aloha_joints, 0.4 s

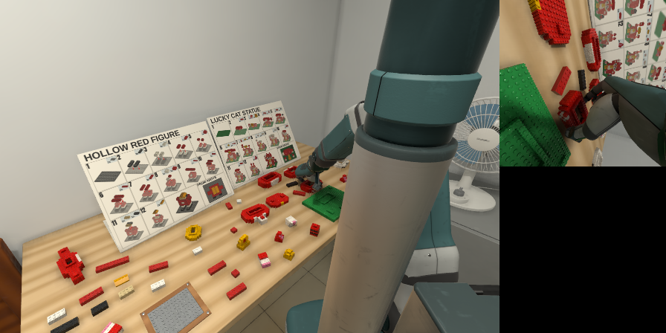R joints -7 17 115 3 -52, 621 56 18, 36 -43 -83, 68 73 -9, 38, tips 15 9 125, 15 81 126, 6 44 69. Torso joints 476. Base. Camera -198 259 533, 88 4 -47, 3 -100 -3
[-0.130, 0.303, 2.014, 0.047, -0.916, 0.40, 0.015, 0.009, 0.125, 0.015, 0.081, 0.126, 0.006, 0.044, 0.069, 0.476, 0.000, 0.000, 0.000]

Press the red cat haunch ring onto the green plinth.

[-0.104, 0.351, 1.870, 0.286, -0.552, 0.24, 0.015, 0.012, 0.125, 0.015, 0.078, 0.126, 0.006, 0.044, 0.068, 0.476, 0.000, 0.000, 0.000]
